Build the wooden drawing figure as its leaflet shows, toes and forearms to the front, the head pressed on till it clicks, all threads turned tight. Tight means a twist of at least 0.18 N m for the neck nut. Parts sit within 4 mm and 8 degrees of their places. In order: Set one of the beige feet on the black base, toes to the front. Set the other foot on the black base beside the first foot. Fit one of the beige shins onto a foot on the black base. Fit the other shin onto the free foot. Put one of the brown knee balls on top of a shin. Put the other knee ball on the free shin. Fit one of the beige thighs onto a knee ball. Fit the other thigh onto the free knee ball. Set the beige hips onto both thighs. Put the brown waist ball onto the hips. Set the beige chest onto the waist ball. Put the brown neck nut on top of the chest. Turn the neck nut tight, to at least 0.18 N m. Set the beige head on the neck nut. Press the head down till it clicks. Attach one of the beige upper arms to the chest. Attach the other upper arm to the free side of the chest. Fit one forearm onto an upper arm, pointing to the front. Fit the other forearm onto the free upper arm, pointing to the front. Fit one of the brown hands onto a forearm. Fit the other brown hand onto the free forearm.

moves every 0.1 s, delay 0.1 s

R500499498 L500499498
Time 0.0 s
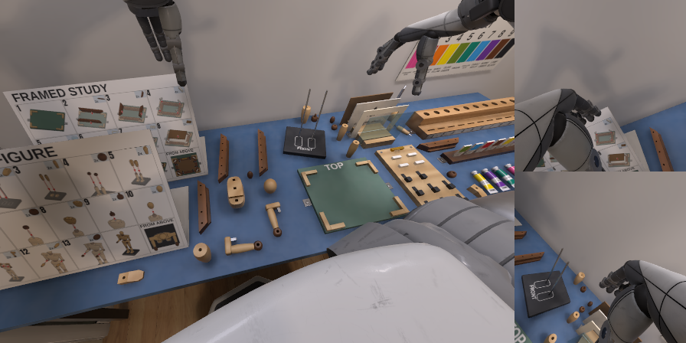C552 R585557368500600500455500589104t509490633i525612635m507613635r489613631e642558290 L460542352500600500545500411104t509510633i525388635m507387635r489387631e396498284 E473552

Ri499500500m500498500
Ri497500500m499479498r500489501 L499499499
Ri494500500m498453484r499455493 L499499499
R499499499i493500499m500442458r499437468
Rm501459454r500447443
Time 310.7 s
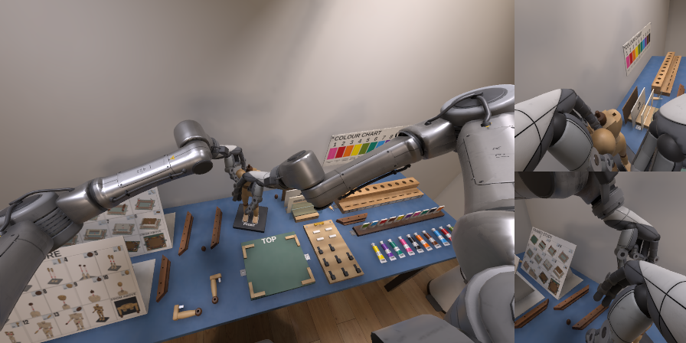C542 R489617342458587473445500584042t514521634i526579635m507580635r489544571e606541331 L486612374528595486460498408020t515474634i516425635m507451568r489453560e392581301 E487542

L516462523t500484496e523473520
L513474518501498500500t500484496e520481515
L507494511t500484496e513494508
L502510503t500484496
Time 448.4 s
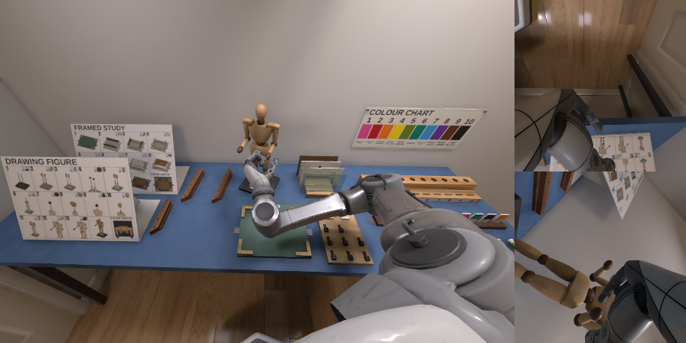C542 R509601381551492586415482549029t513520635i517582636m507547580r489543571e588600337 L356626260441494581481404479028t514480635i516418636m507453580r489456571e360543162 E472542

R492502479e488519493
R492502478e489526487
R503501476e500528478
R517500476e514519476
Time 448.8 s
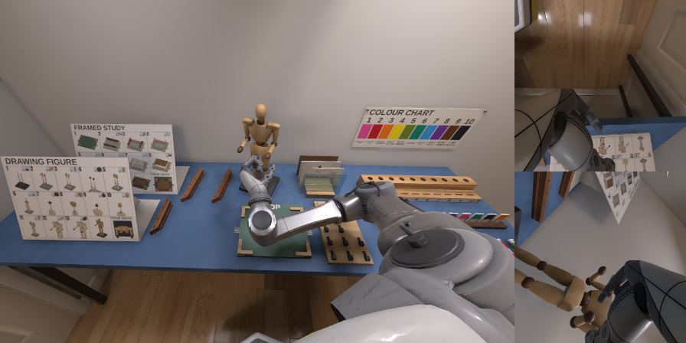C542 R506602372551492586415482549029t513520635i517582636m507547580r489543571e586609331 L356626260441494581481404479028t514480635i516418636m507453580r489456571e360543162 E472542

R534500478e531502479
R546499481e543487482
R551499482e548479482
R549499483
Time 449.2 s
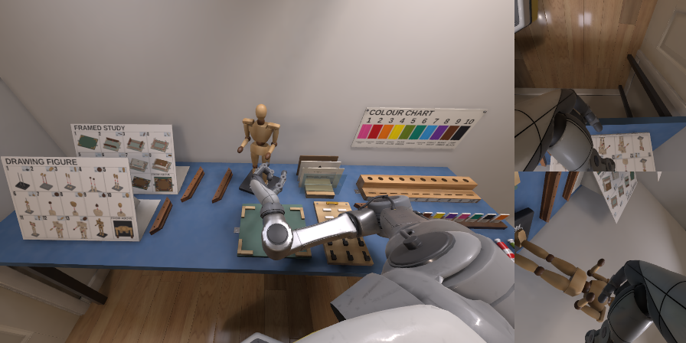C542 R517602365551492586415482549029t513520635i517582636m507547580r489543571e596608325 L356626260441494581481404479028t514480635i516418636m507453580r489456571e360543162 E472542

R540499486e538483479
R529499490e528491478
R516499494e515498485
hold
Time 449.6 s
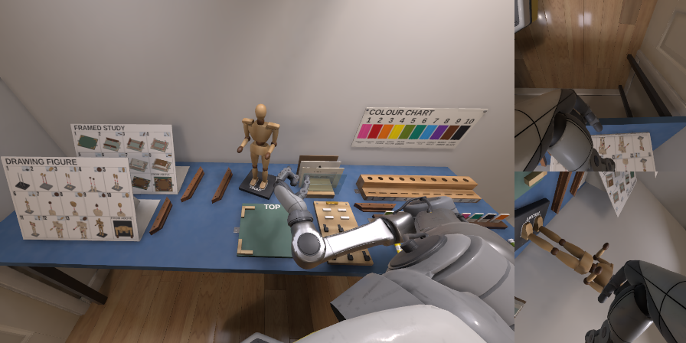C542 R533602359551492586415482549029t513520635i517582636m507547580r489543571e612601317 L356626260441494581481404479028t514480635i516418636m507453580r489456571e360543162 E472542

hold
hold
hold
hold
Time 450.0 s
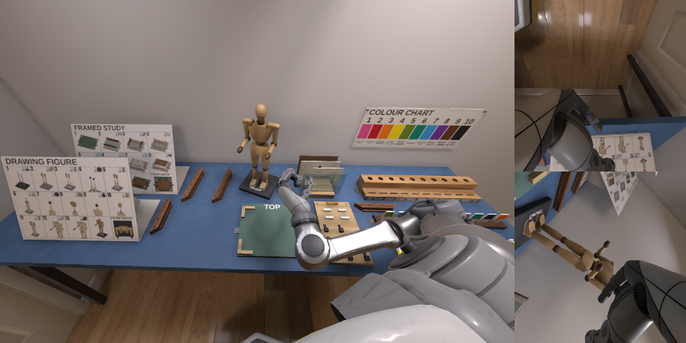C542 R534602359551492586415482549029t513520635i517582636m507547580r489543571e614601315 L356626261441494581481404479028t514480635i516418636m507453580r489456571e360543162 E472542

hold
hold
hold
hold
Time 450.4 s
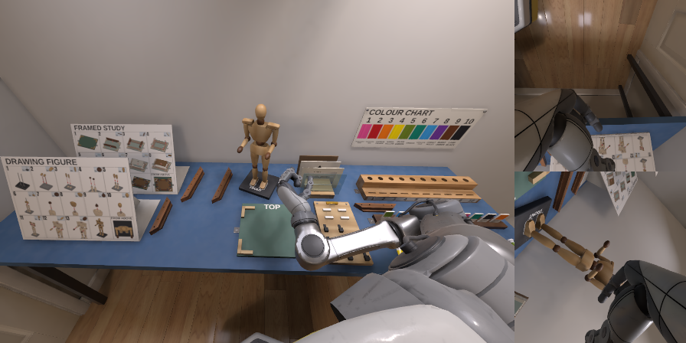C542 R534602359551492586415482549029t513520635i517582636m507547580r489543571e614601315 L356626260441494581481404479028t514480635i516418636m507453580r489456571e360543162 E472542

hold
hold
hold
hold
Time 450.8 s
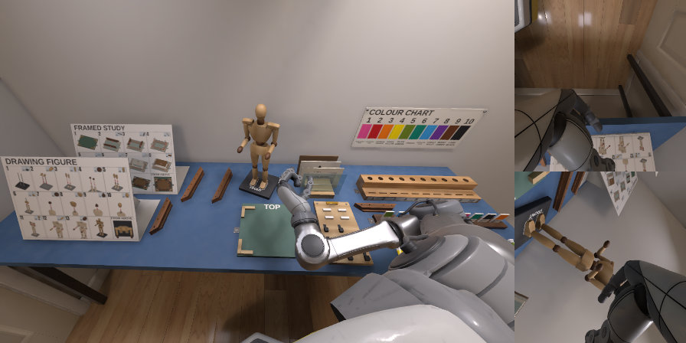C542 R534602359551492586415482549029t513520635i517582636m507547580r489543571e614601315 L356626260441494581481404479028t514480635i516418636m507453580r489456571e360543162 E472542

done
